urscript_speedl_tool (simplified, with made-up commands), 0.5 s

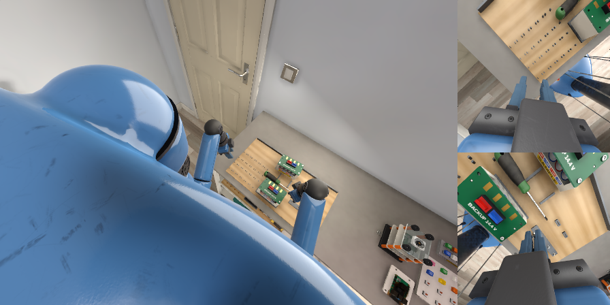R 320 756 178, 6 99 15, 91 -11 40, 8. L 8 719 389, 32 95 -2, -5 0 -100, 30. Base. Camera 874, 0 88 48, 100 0 0

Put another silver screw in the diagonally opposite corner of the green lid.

right: speedl(in_tool([0.102, -0.039, -0.037, -0.03, 0.06, -1.81]), a=5)
right: rq_move(254)
left: speedl(in_tool([0.000, 0.000, 0.000, 0.00, 0.00, 0.00]), a=5)
left: rq_move(173)
set_base([0.000, 0.000, 0.000])
